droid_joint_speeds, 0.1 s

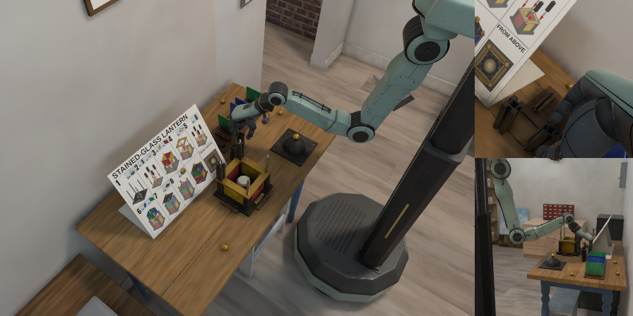R joints -23 7 108 -1 -78 10, 565 232 83, -3 9 -100, 97 25 0, 24, tips 20 26 149, 20 86 150, 8 52 89, -14 49 80. Torso joints 687. Base. Camera -16 1113 1285, 34 -51 -79, -82 -57 1

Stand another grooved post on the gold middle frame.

[-0.01, -0.03, -0.08, -0.01, 0.11, 0.01, 0.79, 0.000, 0.000, 0.000, 0.000, 0.000, 0.000, 0.000, 0.000, 0.000, 0.000, 0.000, 0.000, 0.000, 0.000, 0.000, 0.00]
